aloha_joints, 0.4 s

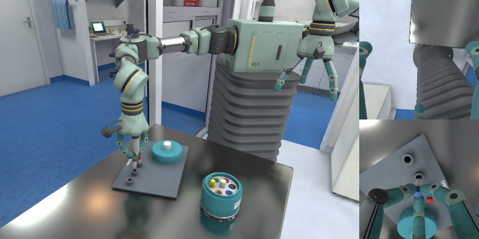R joints 79 72 -85 81 -124 101 -37, 460 -550 86, 0 -1 -100, -97 -24 0, 8, tips 0 -13 146, 9 5 146, -11 6 146. L joints 109 7 -85 88 -113 121 -48, 451 -43 308, 0 0 -100, 0 -100 0, 142, tips 0 82 147, 71 -41 147, -71 -41 147. Torso joints 430. Base. Camera 1069 -500 517, -88 13 -45, 12 99 5
[1.898, 0.116, -1.482, 1.538, -1.969, 2.104, -0.832, 1.00, 0.000, 0.082, 0.147, 0.071, -0.041, 0.147, -0.071, -0.041, 0.147, 1.378, 1.264, -1.483, 1.410, -2.170, 1.762, -0.643, 0.05, 0.000, -0.013, 0.146, 0.009, 0.005, 0.146, -0.011, 0.006, 0.146, 0.430, 0.000, 0.000, 0.000]

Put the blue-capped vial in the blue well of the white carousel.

[1.898, 0.117, -1.481, 1.539, -1.969, 2.104, -0.831, 1.00, 0.000, 0.082, 0.147, 0.071, -0.041, 0.147, -0.071, -0.041, 0.147, 1.461, 1.256, -1.487, 1.436, -2.210, 1.871, -0.661, 0.00, 0.000, -0.005, 0.143, -0.002, -0.002, 0.140, -0.001, 0.000, 0.140, 0.430, 0.000, 0.000, 0.000]
